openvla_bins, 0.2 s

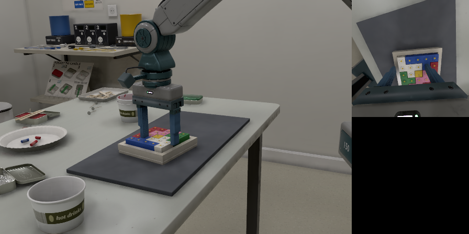R -38 43 856, 3 96 29, -80 -15 58, 79. Camera 344, -3 -96 -29

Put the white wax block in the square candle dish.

128 128 128 128 128 128 184
